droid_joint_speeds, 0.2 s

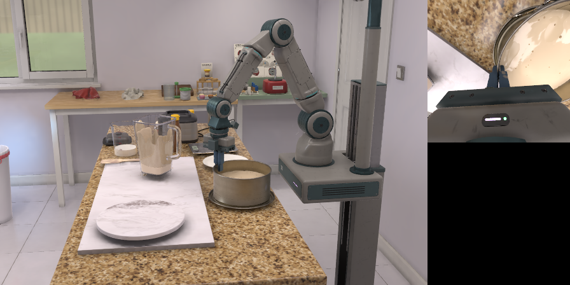R joints -3 21 16 122 -10 39 -20, 458 112 97, 0 -1 -100, -71 70 -1, 3. Torso joints 598. Base. Camera 697 1782 669, -13 -95 -27, -99 13 -1

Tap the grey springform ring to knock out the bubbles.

[-0.27, -0.17, -0.11, 0.05, -0.28, 0.04, 0.41, 1.00, 0.000, 0.000, 0.000, 0.00]
